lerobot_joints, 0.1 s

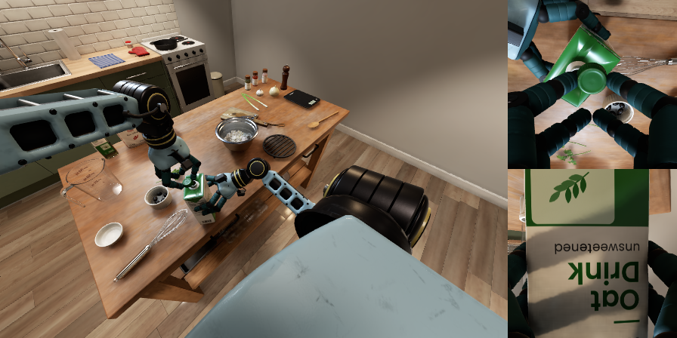R joints -14 17 5 120 72 -68 -148, 437 -136 130, 45 78 -43, -86 50 0, 83, tips 19 -53 131, 19 46 132, -19 45 132, -19 -58 133. L joints 121 -14 -120 67 -45 72 158, 449 -116 255, 0 0 -100, -5 100 0, 22, tips 18 19 131, 19 -19 131, -19 -8 128, -19 8 128. Torso joints 838. Camera 110 -57 633, 45 -45 -77, -71 -71 0
{"right_j1.pos": -14.0, "right_j2.pos": 17.5, "right_j3.pos": 5.1, "right_j4.pos": 120.2, "right_j5.pos": 72.3, "right_j6.pos": -67.8, "right_j7.pos": -148.3, "right_grip.pos": 74, "right_thumb_x.pos": 18.8, "right_thumb_y.pos": -53.2, "right_thumb_z.pos": 131.4, "right_index_x.pos": 18.6, "right_index_y.pos": 46.1, "right_index_z.pos": 131.8, "right_middle_x.pos": -18.6, "right_middle_y.pos": 45.1, "right_middle_z.pos": 131.6, "right_ring_x.pos": -18.6, "right_ring_y.pos": -57.7, "right_ring_z.pos": 133.2, "left_j1.pos": 121.2, "left_j2.pos": -14.1, "left_j3.pos": -120.4, "left_j4.pos": 66.7, "left_j5.pos": -45.3, "left_j6.pos": 72.5, "left_j7.pos": 158.0, "left_grip.pos": 20, "left_thumb_x.pos": 18.4, "left_thumb_y.pos": 18.7, "left_thumb_z.pos": 131.2, "left_index_x.pos": 18.6, "left_index_y.pos": -19.3, "left_index_z.pos": 130.7, "left_middle_x.pos": -18.6, "left_middle_y.pos": -8.4, "left_middle_z.pos": 127.6, "left_ring_x.pos": -18.6, "left_ring_y.pos": 8.1, "left_ring_z.pos": 127.5, "t1.pos": 837.8}

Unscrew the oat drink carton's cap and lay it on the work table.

{"right_j1.pos": -13.5, "right_j2.pos": 18.2, "right_j3.pos": 5.7, "right_j4.pos": 122.3, "right_j5.pos": 72.3, "right_j6.pos": -68.8, "right_j7.pos": -145.8, "right_grip.pos": 61, "right_thumb_x.pos": 18.3, "right_thumb_y.pos": -40.6, "right_thumb_z.pos": 132.2, "right_index_x.pos": 17.6, "right_index_y.pos": 28.9, "right_index_z.pos": 131.6, "right_middle_x.pos": -19.6, "right_middle_y.pos": 29.4, "right_middle_z.pos": 131.3, "right_ring_x.pos": -18.6, "right_ring_y.pos": -51.3, "right_ring_z.pos": 134.7, "left_j1.pos": 127.7, "left_j2.pos": -6.9, "left_j3.pos": -118.6, "left_j4.pos": 80.3, "left_j5.pos": -44.6, "left_j6.pos": 70.6, "left_j7.pos": 161.9, "left_grip.pos": 6, "left_thumb_x.pos": 18.4, "left_thumb_y.pos": 9.1, "left_thumb_z.pos": 127.7, "left_index_x.pos": 17.6, "left_index_y.pos": -4.8, "left_index_z.pos": 125.2, "left_middle_x.pos": -18.6, "left_middle_y.pos": -5.8, "left_middle_z.pos": 126.1, "left_ring_x.pos": -18.6, "left_ring_y.pos": 6.0, "left_ring_z.pos": 126.0, "t1.pos": 837.9}
